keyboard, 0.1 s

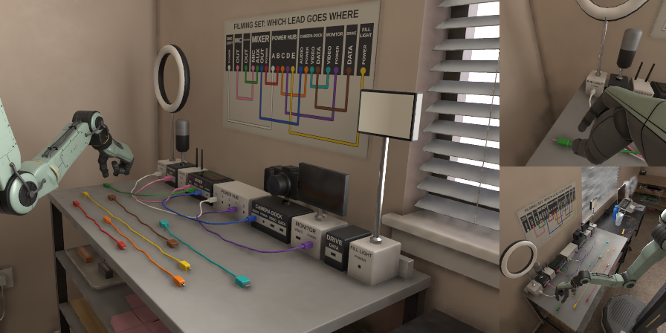R -460 355 1450, -35 86 38, 78 3 63, 6, tips 19 38 148, 21 74 150, 8 52 89, -14 48 80. Base. Camera 1217, 1 22 98, 100 -3 0

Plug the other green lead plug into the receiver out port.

> a2 f3 w3
